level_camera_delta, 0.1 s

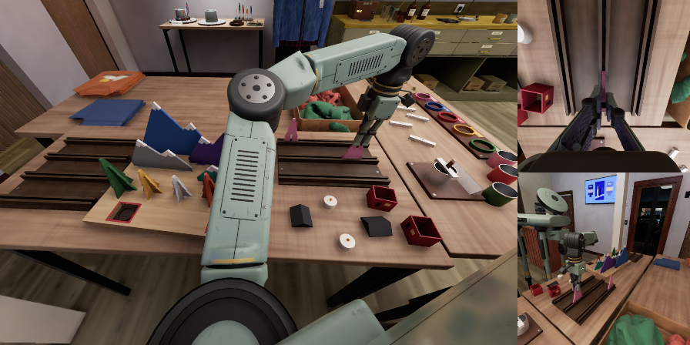R 315 354 472, 0 100 0, 4 0 100, 5. Base. Camera 1308, 0 73 68, 100 0 0

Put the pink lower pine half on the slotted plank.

R490474491500500500495 B500500500
